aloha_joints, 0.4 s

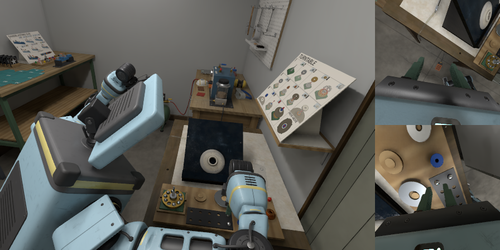R joints 142 54 -105 102 99 -87 103, 532 -306 66, -1 0 -100, -84 -54 1, 28. L joints 122 52 -38 115 93 -115 35, 484 272 280, 38 -19 -91, -42 -91 1, 65. Torso joints 262. Base. Camera 26 -569 756, 58 64 -51, 77 -63 8
[2.125, 0.902, -0.665, 2.003, 1.625, -2.004, 0.609, 0.59, 2.482, 0.949, -1.841, 1.782, 1.727, -1.510, 1.803, 0.25, 0.262, 0.000, 0.000, 0.000]

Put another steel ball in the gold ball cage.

[2.125, 0.902, -0.665, 2.003, 1.625, -2.004, 0.609, 0.59, 2.467, 0.952, -1.843, 1.778, 1.712, -1.496, 1.796, 0.25, 0.262, 0.000, 0.000, 0.000]
